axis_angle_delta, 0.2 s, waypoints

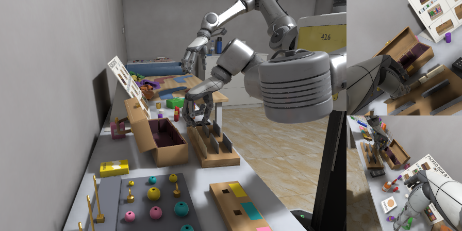R 423 -392 204, 0 0 -100, 82 57 0, 104, tips 9 -10 133, 25 112 135, 7 113 135, -11 113 131. L 518 11 91, 0 0 -100, -100 4 0, 16, tips 16 -34 134, 26 -67 135, 6 -66 135, -11 -43 72. Base. Camera 698 730 354, -13 -94 -31, -99 15 -3

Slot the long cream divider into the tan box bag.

right position: 0.0 0.0 0.0
left position: 0.2 0.0 -1.8; gripper: 1.7; thumb: 0.0 0.0 0.1; index: 0.0 0.1 0.0; middle: 0.0 0.1 0.0; ring: 0.0 0.0 0.0
base: 0.0 0.0 0.0
